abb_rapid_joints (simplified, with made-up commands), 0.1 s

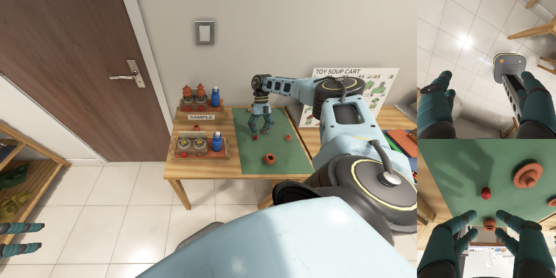R joints 87 61 -112 60 -70 100 -76, 390 -469 76, -53 18 -83, -32 -95 0, 31, tips 19 -24 131, 19 24 131, -19 23 131, -19 -24 131. L joints 141 99 -118 139 -76 110 -45, 292 329 259, 0 0 -100, 0 -100 0, 112, tips 19 66 131, 19 -66 131, -19 -66 131, -19 66 131. Torso joints 703. Base. Head -28 53. Camera 119 -36 593, 53 -29 -80, -47 -88 0
T_ROB_R: MoveAbsJ [86.8,61.3,-112.2,60.0,-69.6,100.4,-75.7], v10, fine, tool0;
T_ROB_R: g_MoveTo 31.3;
T_ROB_R: Set_thumb [18.7,-24.0,131.1];
T_ROB_R: Set_index [18.6,23.5,130.9];
T_ROB_R: Set_middle [-18.6,23.2,131.1];
T_ROB_R: Set_ring [-18.6,-23.9,131.3];
T_ROB_L: MoveAbsJ [141.3,98.6,-117.7,139.4,-76.3,110.1,-44.9], v10, fine, tool0;
T_ROB_L: g_MoveTo 111.7;
T_ROB_L: Set_thumb [18.6,66.1,131.0];
T_ROB_L: Set_index [18.6,-66.1,131.0];
T_ROB_L: Set_middle [-18.6,-66.1,131.0];
T_ROB_L: Set_ring [-18.6,66.1,131.0];
Set_torso [703.1];
Set_base [0.0,0.0,0.0];
Set_head [-28.1,52.6];

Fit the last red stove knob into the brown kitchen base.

T_ROB_R: MoveAbsJ [86.1,61.0,-112.2,59.6,-69.5,99.9,-76.0], v30, fine, tool0;
T_ROB_R: g_MoveTo 31.4;
T_ROB_R: Set_thumb [18.7,-24.3,130.8];
T_ROB_R: Set_index [18.6,24.4,131.2];
T_ROB_R: Set_middle [-18.6,22.9,131.1];
T_ROB_R: Set_ring [-18.6,-24.4,131.2];
